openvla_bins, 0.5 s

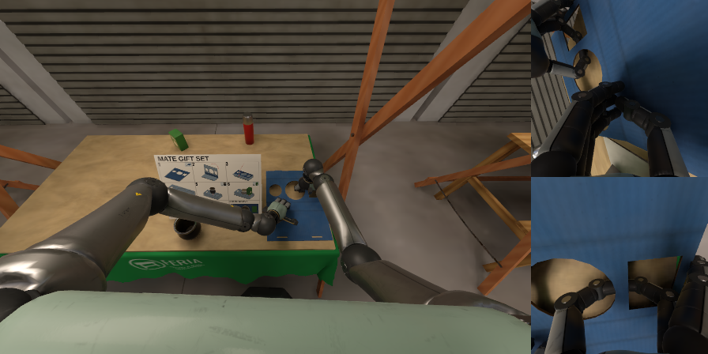R 205 74 905, 8 46 88, 100 -4 -6, 0, tips 0 -7 127, 23 96 135, 0 5 128, -23 91 137. L 83 138 831, 37 -11 92, -32 92 24, 0, tips 0 3 141, 23 -2 146, 0 -10 148, -23 -2 146. Base. Head 2 52. Camera 759, 0 -61 -79

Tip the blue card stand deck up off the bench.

128 122 117 170 127 127 0 128 130 127 128 127 129 128 125 127 128 128 128 128 128 128 128 128 128 0 128 128 128 128 128 128 128 128 128 128 128 128 128 128 128 128 128
